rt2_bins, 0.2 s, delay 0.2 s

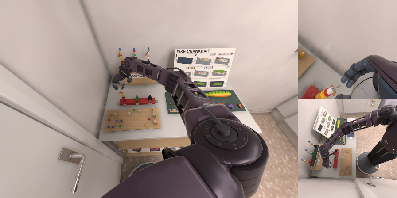R 604 -150 143, 0 0 -100, 56 83 0, 20, tips 13 23 105, 20 56 105, 5 56 105, -9 34 55, -18 33 50. Base. Head -34 54. Camera 112 -43 669, 49 -33 -81, -56 -83 0

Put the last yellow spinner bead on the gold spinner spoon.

0 128 128 130 128 128 128 190 128 128 128 128 128 128 128 128 128 128 128 128 128 128 128 128 128 128 128 128
